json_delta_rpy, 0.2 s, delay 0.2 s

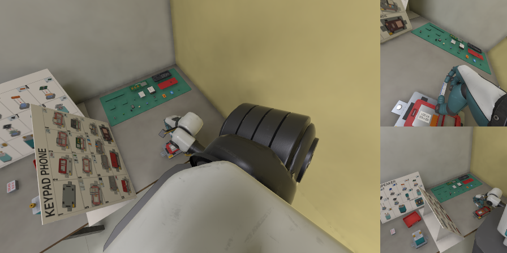R 327 -251 26, 6 21 -98, 94 -34 -1, 22, tips 17 21 107, 17 72 108, 6 44 67, -10 42 60, -21 40 54. Base. Head -50 60. Camera 32 -54 684, 32 -38 -87, -76 -64 0

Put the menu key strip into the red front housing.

{"arm": {"position": {"x": -20.1, "y": 0.6, "z": -2.0}, "rotation": {"roll": 0.0, "pitch": 0.5, "yaw": 0.5}, "grip": 0.19, "thumb": {"thumb_x": -0.9, "thumb_y": -1.0, "thumb_z": 0.0}}}
